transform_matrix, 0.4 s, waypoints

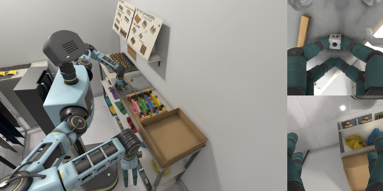R 290 -375 215, 0 0 -100, 0 100 0, 112, tips 19 -66 131, 19 66 131, -19 66 131, -19 -66 131. L 313 427 19, -2 18 -98, -77 -63 -10, 9, tips 18 13 129, 19 -13 130, -19 -4 127, -19 4 127. Base. Camera 260 -618 874, 20 71 -67, 98 -20 7
right matrix: -1.000 -0.001 -0.002 0.290 -0.001 1.000 0.000 -0.375 0.002 0.000 -1.000 0.215; gripper: 0.112; thumb: 0.019 -0.066 0.131; index: 0.019 0.066 0.131; middle: -0.019 0.066 0.131; ring: -0.019 -0.066 0.131
left matrix: 0.635 -0.772 -0.021 0.313 -0.757 -0.628 0.178 0.427 -0.150 -0.098 -0.984 0.019; gripper: 0.009; thumb: 0.018 0.013 0.129; index: 0.019 -0.013 0.130; middle: -0.019 -0.004 0.127; ring: -0.019 0.004 0.127
base: 0.000 0.000 0.000

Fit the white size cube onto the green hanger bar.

right matrix: -1.000 -0.001 -0.001 0.290 -0.001 1.000 0.001 -0.375 0.001 0.001 -1.000 0.215
left matrix: 0.602 -0.798 -0.013 0.316 -0.784 -0.595 0.178 0.420 -0.150 -0.097 -0.984 0.065; gripper: 0.000; thumb: 0.018 -0.024 0.101; index: 0.019 0.037 0.073; middle: -0.019 0.038 0.078; ring: -0.019 -0.038 0.078
